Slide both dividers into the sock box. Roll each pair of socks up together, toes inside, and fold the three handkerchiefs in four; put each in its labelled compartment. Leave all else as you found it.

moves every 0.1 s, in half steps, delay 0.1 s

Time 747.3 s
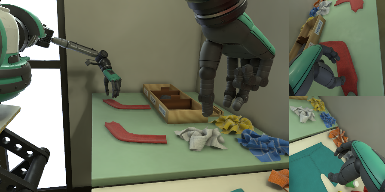C516 R532526335500600500578499562049t515515625i523579626m506579626r490540566l478539559e439490284 L460584557502600498431502572043t515483624i524424625m507424625r490460566l478461560e383510531

L470500527498520499500t500496500i500505500m500505500
L471500526500520500500t500496500i500504500m500504500
L481500516t500499500i500501500m500501500
Lt500495499i500502499m500502499r500500499l501500499
L497500500500500500500t500498500i500501500m500501500l501500500
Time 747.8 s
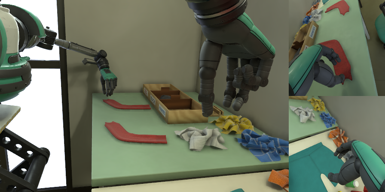C516 R532526335500600500578499562049t515515625i523579626m506579626r490540566l478539559e439490284 L454584563502600497442503582033t515478624i524430625m507430625r490460566l478461560e386512532

Lt500497500i500501500
L500500500t500494499i500503500m500503500r500500498l500500499
L499506504t499500500i500500501m500499500r500500501l500500501
L499516512t500502500i500499500m500499500r500500501
L495526516498500499500t500502500i500499500m500499500l500500501
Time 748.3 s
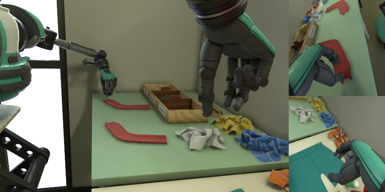C516 R532526335500600500578499562049t515515625i523579626m506579626r490540566l478539559e439490284 L454585564502600497442503582027t515473624i524432626m507432625r490460566l479461559e387512532

L496528519t500501500
L495526516i500501500
L497520508
L499514502
L500512500500500500500
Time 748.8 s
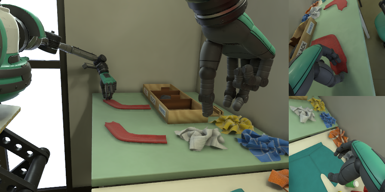C516 R532526335500600500578500562049t515515625i523579626m506579626r490540566l478539559e439490284 L453591567503600496442504582029t515475624i524432625m507431625r490460566l479461560e391516531

L500510500
hold
hold
hold
hold
Lt500500501
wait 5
Lt500497499
L501502498t500493499i500502500m500502500r500500499l500500499
L502502497t501488497i499505499m500504499r500500497l501500497
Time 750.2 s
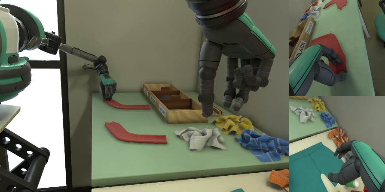C516 R532526334500600500578499562049t515515625i523579626m506579626r490540566l478539559e439490284 L453592567502600497442504581028t515474625i524432625m507431625r490460566l479461560e392517531

L504502495t501484496i499507498m499507498
L504500495t501489497r500500497l501499497
L504500495t501491497i500505499m500505498r500500497l501500497
L504500495i500504499m500504499r500500497l500500498
Lt500496499r500500497l500500498
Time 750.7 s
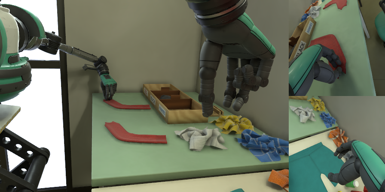C516 R532526335500600500578500562049t515515625i523579626m506579626r490540566l478539559e439490284 L454592566503600496442504582003t516457620i523439623m506439623r490460562l479460556e392517531

L501500496i500503500m500502500r500500497l500500498
L502502494t500498500m500502500l500499498
Lt500497500i500503500m500502500r500499498l500499498
L502502497t500496499i500503499m500503500
L502504497i499503500r500499499l500499499
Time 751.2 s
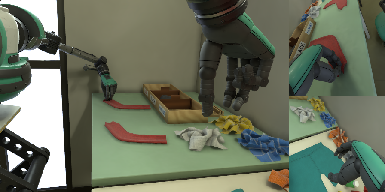C516 R532525335500600500578499562049t515515625i523579626m506579626r490540566l478539559e439490284 L454593565503600496442505582000t516454620i523443623m506443622r490460558l479460553e392517531

L504502495t501496499i499504500m500503500r499499499l500499499
L504502495t501495499
Lt501494498i500503499m500502499r500499499
Lt501493498i500504499m500503499r500499499
hold
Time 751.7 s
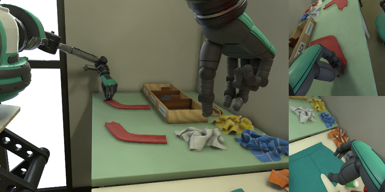C516 R532526335500600500578499562049t515515625i523579626m506579626r490540566l478539559e439490284 L455593564503600496442505581000t516454621i523446624m506446622r490458556l478459551e391517531

Lr500499499
Lt501492497i499505499
Lm500502500
L500500500m500503499
L502486494i499505498
L507468488502500501500t501491497
L511452486
L511448486503500502500m500503499
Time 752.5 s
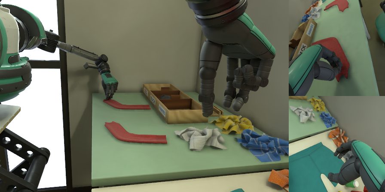C516 R532526335500600500578500562049t515515625i523579626m506579626r490540566l478539559e439490284 L456589562502600497442504582000t516453622i523446625m506447623r490457556l478459551e390515531

L511450486503498502500t501491496i499507498
L508460489t499503503i500503501m500501503r500502510l501502509
L505478494t499504503m500501502
Li500504500m500503501
Lt500495498i499506498m500503498r500500502l500500501
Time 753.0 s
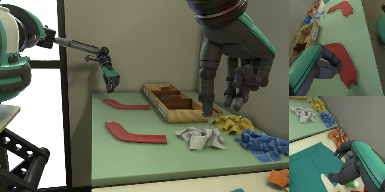C516 R532526335500600500578500562049t515515625i523579626m506579626r490540566l478539559e439490284 L458579560501600499441502581000t516456625i524446626m506448626r490460565l479461559e386511532

L500500500t500496499i499504499m500502499r500500498l500500497
Lt500497499i499503499
L500498500t500497499r500500497
hold
hold
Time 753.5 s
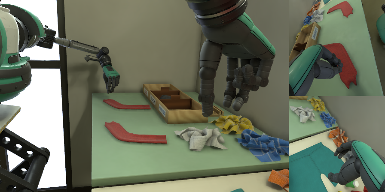C516 R532526335500600500578500562049t515515625i523579626m506579626r490540566l478539559e439490284 L458579560501600498441502581000t516456624i524448626m506448625r490460563l479461557e386511532

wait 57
Lt499497499
hold
hold
hold
hold
hold
hold
hold
hold
hold
hold
hold
hold
hold
hold
hold
hold
hold
hold
hold
hold
hold
hold
hold
hold
hold
hold
hold
hold
hold
hold
hold
hold
hold
hold
hold
hold
hold
hold
hold
hold
hold
hold
hold
hold
hold
hold
hold
hold
Lt500498499
hold
hold
Lt499497498l500499499
Lr500499499
L500500500i499503499
L499504502t500499500i499501499m500500499r500500501l500500501
L498508503t499502500i500499499m500498500r500500502l500500502
L496510505t499509501i501493500m500492501
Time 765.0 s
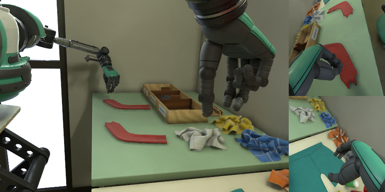C516 R532526335500600500578500562049t515515625i523579626m506579626r490540566l478539559e439490284 L458580560501600498441502581000t515457624i524448626m506449625r490459562l478460556e386511532

L496508505498500499500t499505501i500497500m500497501r500500502l500500502
L498508503t500508500i500493500m500493500r500500502
L498508503t500502500i500498500m500498500
L498510503t500506500i500493500m500493500r500501501l500501501
L496510505t500502500i500498500m500498500r500501501
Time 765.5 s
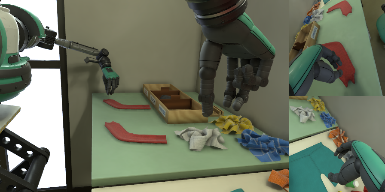C516 R532526335500600500578500562049t515515625i523579626m506579626r490540566l478539559e439490284 L457582561501600498442503581009t515465624i524441625m506441625r490459565l478460559e387512532

L496510505498500499500t500506500i500494500m500494500l501501501
L496510505t501502500i500499500m500498500
L498510503t501506500i500494500m500494500
L498508503t500502500i500498500m500498500
L498508503498502499500t500506500i500494500m500494500
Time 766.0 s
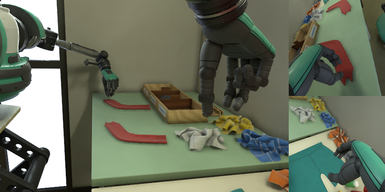C516 R532526335500600500578500562049t515515625i523579626m506579626r490540566l478539559e439490284 L457585562502600497442504581021t515471624i524435625m506435625r490460566l479461560e388513532

L496508505t500502500i500498500m500499500
L496510505t500506500i500494500m500494500
L496510505t500502500i500498500m500498500
L496510505t500506500i500494500m500494500
L498510503498500499500t500502500i500499500m500499500
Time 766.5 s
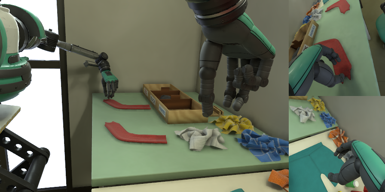C516 R532526335500600500578500562049t515515625i523579626m506579626r490540566l478539559e439490284 L456587563502600496442505582034t515477624i524428625m506428625r490460566l479461560e389515531

L498510503t500506500i500494500m500494500
L498510503i500496500m500496500
L498510503t500504500
L499512502
L500512500
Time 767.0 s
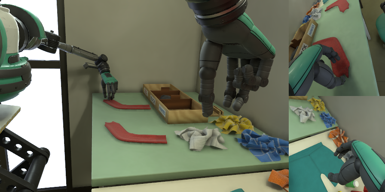C516 R532526335500600500578500562049t515515625i523579626m506579626r490540566l478539559e439490284 L455590564503600495442506582046t515483624i524422625m507422626r490460566l479461560e391516531

L500512500
L500508500
hold
hold
hold
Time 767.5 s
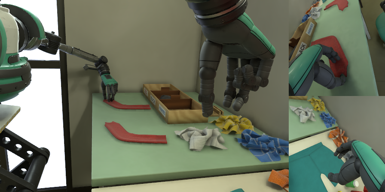C516 R532526334500600500578499562049t515515625i523579626m506579626r490540566l478539559e439490284 L455592564503600495442505581047t515484624i524422625m507422626r490460566l479461560e392517531

hold
L500504500
hold
hold
L500502500
Lt501501500
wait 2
Lt500497500i500502500m500502500
L501502498500500497500t500492499i499504499m500504499r500500499l500500498
L504504495t501486498i499507499m500506498r500500497l500500497
Lt501479496i499510498m499510497
L502502494t501484497r500500497l501500497
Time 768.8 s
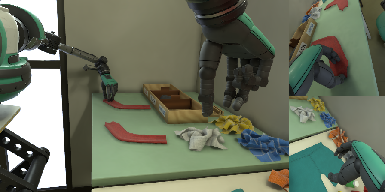C516 R532525335500600500578499562049t515515625i523579626m506579626r490540566l478539559e439490284 L456592564504600496442506581032t515475623i523428625m506427624r490460564l479461558e391517531

L502500494t501489497i500507499m500507499r500500497
L504500495t501492499i500506500m500506500l501499498
L504502495t500496500r500500497l500500498
L504502495t500496500i500505500m500505500l500500498
L502504497t500500501m500503500r499500497l500500498
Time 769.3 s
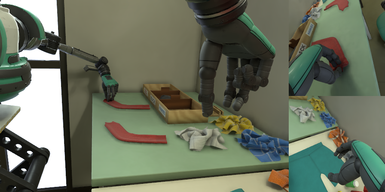C516 R532525335500600500578499562049t515515625i523579626m506579626r490540566l478539559e439490284 L457593562504600495442506581005t517459620i523438624m506438623r491460560l479461554e391517531

L502504497t499501501r499499498l500499498
L502504497t499503502i500500501m500500501
L502504497i500500501m500500501r500499499l500499499
L504502495r500499499l500499499
L504504495t500496499i500502500m500503500r500498499
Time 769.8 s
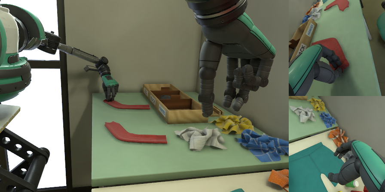C516 R532526334500600500578499562049t515515625i523579626m506579626r490540566l478539559e439490284 L457593561504600495442506581004t516460622i523442624m506441623r490459557l478459552e391517531

L504504495
L504504495t501489496i500505499m500506498
L504502495t501488496i499505499m500506498
L504502495t502486495i499506498m500506498
L504504495t502486494i499507498m500506498r500499499l500499500
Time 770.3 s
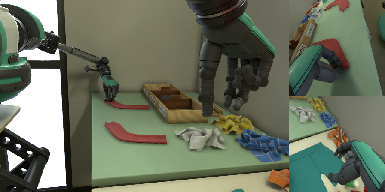C516 R532526335500600500578499562049t515515625i523579626m506579626r490540566l478539559e439490284 L458593560504600495442506581000t516458622i523444624m506445623r490458556l478459551e391517531

L504504495t502485494m499507498
Lm499507497
L502504497t502484493i499508497
Lm500506497
L501502498
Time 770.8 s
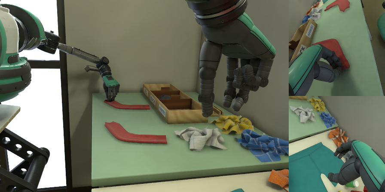C516 R532526334500600500578499562049t515515625i523579626m506579626r490540566l478539559e439490284 L459592559504600495442506581000t516458622i524445624m505447623r490457556l478458551e390516531

hold
Li498508497
hold
Lt501484493
hold
L501496498502500501500
L502486497503500502500
L504480495505500504500m500506497
L504478495505500504500
L502478497504500505500
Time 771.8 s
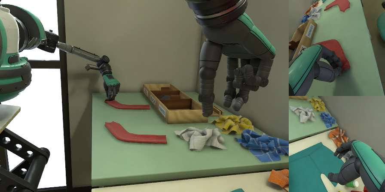C516 R532526335500600500578500562049t515515625i523579626m506579626r490540566l478539559e439490284 L459590559503600497442504582000t516457622i524445624m506447623r490457556l478458551e389515531

L505476496504500505500
L506470492
L510462487
L508456486500498500500
L511454486
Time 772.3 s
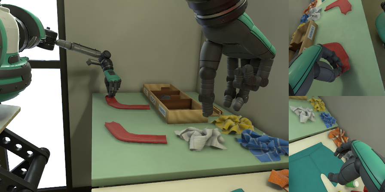C516 R532526335500600500578500562049t515515625i523579626m506579626r490540566l478539559e439490284 L460584557499600500442500582000t516457622i524445624m506447623r490457556l478458551e387512532

L509456484500498500500
L510456483
L514456481498498499500
L515454479498496499500
L518454479
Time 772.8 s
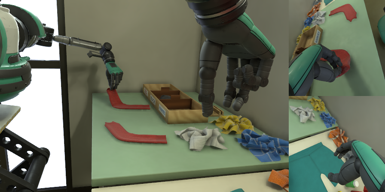C516 R532526335500600500578500562049t515515625i523579626m506579626r490540566l478539559e439490284 L463573553500600500441500581000t516457622i524445624m506447623r490457556l478458551e384509531

L518454476500496500500
L519454477
L518452479500496500500
L518454479500496500500
L518454476
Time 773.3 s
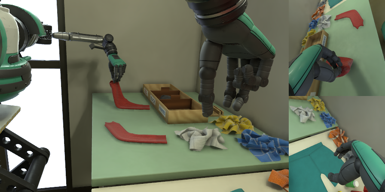C516 R532526335500600500578500562049t515515625i523579626m506579626r490540566l478539559e439490284 L468561548500600500438500579000t516457622i524445624m506447623r490457556l478458551e383507531

L518454476500496500500
L518452476
L519452477500496500500
L518454476
L520458473498498499500
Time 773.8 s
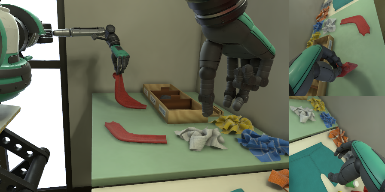C516 R532526335500600500578500562049t515515625i523579626m506579626r490540566l478539559e439490284 L472550542500600500436500577000t516457622i524445624m506447623r490457556l478458551e384507531

L521460468500496500500
L525462463500496500500
L523462462500496500500
L523462462
L523462465500496500500
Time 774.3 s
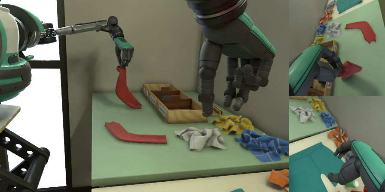C516 R532526335500600500578500562049t515515625i523579626m506579626r490540566l478539559e439490284 L478540534500600500434500575000t516457622i524445624m506447623r490457556l478458551e387507532

L525462463
L523462462500496500500
L523462462
L525462463500496500500
L525460463
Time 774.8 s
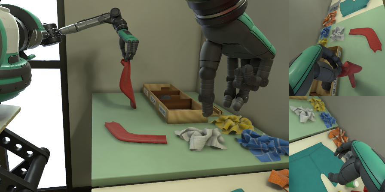C516 R532526335500600500578500562049t515515625i523579626m506579626r490540566l478539559e439490284 L484530525500600500432500573000t516457622i524445624m506447623r490457556l478458551e393509532

L523464462500498500500e528496499
L520474455498498499500
L518488449
L517496443
L517496443
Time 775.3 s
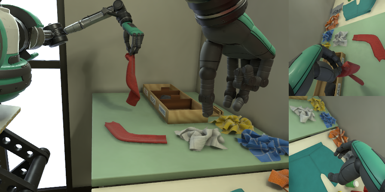C516 R532526335500600500578500562049t515515625i523579626m506579626r490540566l478539559e439490284 L489523514500600499430500572000t516457622i524445624m506447623r490457556l478458551e399508531

L518496441
L518494441
L518496441
L517494443
L519496444
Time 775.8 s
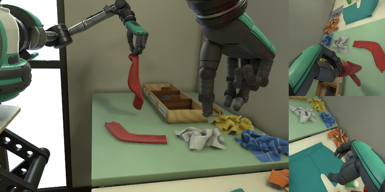C516 R532526335500600500578500562049t515515625i523579626m506579626r490540566l478539559e439490284 L494522500500600499430500572000t516457622i524445624m506447623r490457556l478458551e405510531

L519494444
L517496443
L518496441
L518496441
L517496443e534494488
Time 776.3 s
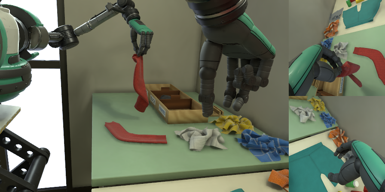C516 R532526335500600500578500562049t515515625i523579626m506579626r490540566l478539559e439490284 L499521486500600499430500572000t516457622i524445624m506447623r490457556l478458551e414511528

L517496443
L517494443
L517496443
L519494444
L519496444
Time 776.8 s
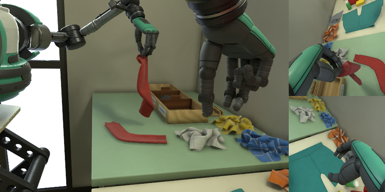C516 R532526335500600500578500562049t515515625i523579626m506579626r490540566l478539559e439490284 L503521471500600499430500572000t516457622i524445624m506447623r490457556l478458551e423510525

L517496443
L514498453
L511500461
L511500468
L508502469
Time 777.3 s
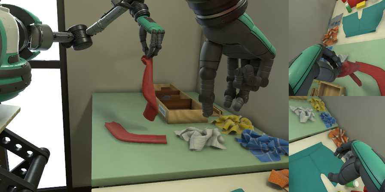C516 R532526335500600500578500562049t515515625i523579626m506579626r490540566l478539559e439490284 L508520459500600499430500571000t516457622i524445624m506447623r490457556l478458551e431510520

L510502470
L508502469
L509500467
L509502467e518492486
L509502467
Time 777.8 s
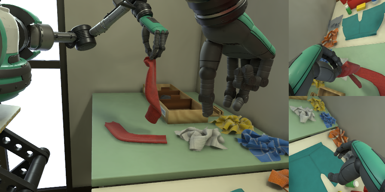C516 R532526335500600500578500562049t515515625i523579626m506579626r490540566l478539559e439490284 L510521451500600499430500572000t516457622i524445624m506447623r490457556l478458551e437510516

L510500470
L508500469
L509502472
L505502479
hold
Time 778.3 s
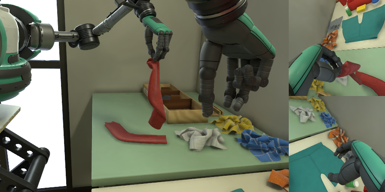C516 R532526335500600500578500562049t515515625i523579626m506579626r490540566l478539559e439490284 L513521443500600499430500572000t516457622i524445624m506447623r490457556l478458551e441508512

hold
L499498502
hold
hold
hold
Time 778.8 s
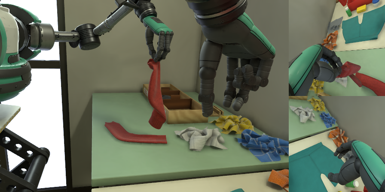C516 R532526335500600500578500562049t515515625i523579626m506579626r490540566l478539559e439490284 L513521442500600499430501571000t516457622i524445624m506447623r490457556l478458551e442508512

hold
hold
hold
hold
hold
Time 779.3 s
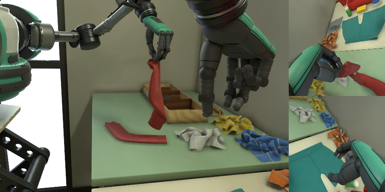C516 R532526335500600500578500562049t515515625i523579626m506579626r490540566l478539559e439490284 L513521442500600499430501571000t516457622i524445624m506447623r490457556l478458551e442508512

hold
hold
hold
hold
hold
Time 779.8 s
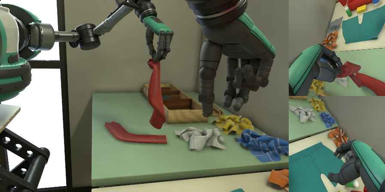C516 R532526335500600500578500562049t515515625i523579626m506579626r490540566l478539559e439490284 L513521442500600499430501571000t516457622i524445624m506447623r490457556l478458551e442508512

hold
hold
hold
hold
hold
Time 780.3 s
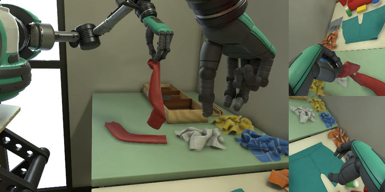C516 R532526335500600500578500562049t515515625i523579626m506579626r490540566l478539559e439490284 L513521442500600499430501571000t516457622i524445624m506447623r490457556l478458551e442508512

hold
hold
hold
hold
hold
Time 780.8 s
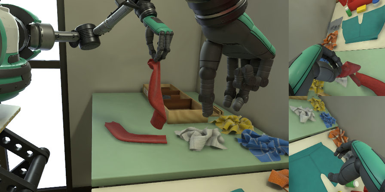C516 R532526335500600500578500562049t515515625i523579626m506579626r490540566l478539559e439490284 L513521442500600499430501571000t516457622i524445624m506447623r490457556l478458551e442508512

hold
hold
hold
hold
hold
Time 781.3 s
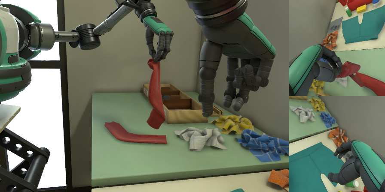C516 R532526335500600500578500562049t515515625i523579626m506579626r490540566l478539559e439490284 L513521442500600499430501571000t516457622i524445624m506447623r490457556l478458551e442508512

hold
hold
hold
hold
hold
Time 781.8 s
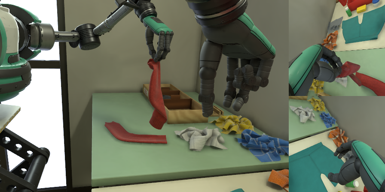C516 R532526335500600500578500562049t515515625i523579626m506579626r490540566l478539559e439490284 L513521442500600499430501571000t516457622i524445624m506447623r490457556l478458551e442508512

hold
hold
hold
hold
hold
